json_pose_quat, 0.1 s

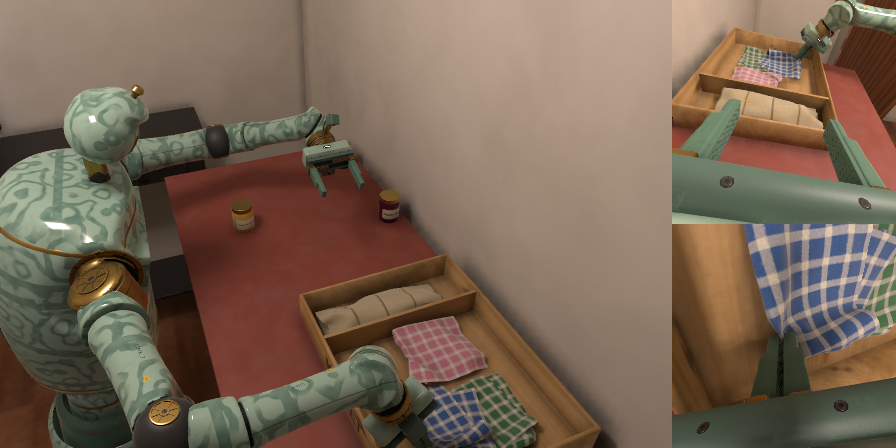R 557 -575 49, 43 -11 -89, 89 22 40, 2. L 621 -35 221, 0 -96 -28, -100 0 -1, 80. Base. Camera 239 -1020 906, 28 75 -60, 93 -35 -1
{"right": {"position": [0.557, -0.575, 0.049], "rotation": [0.209, 0.616, 0.753, 0.095], "gripper": 0.002}, "left": {"position": [0.621, -0.035, 0.221], "rotation": [0.421, 0.563, -0.570, 0.426], "gripper": 0.080}, "base": [0.000, 0.000, 0.000]}

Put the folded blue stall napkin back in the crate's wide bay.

{"right": {"position": [0.550, -0.581, 0.044], "rotation": [0.199, 0.626, 0.748, 0.094], "gripper": 0.003}, "left": {"position": [0.622, -0.035, 0.221]}}
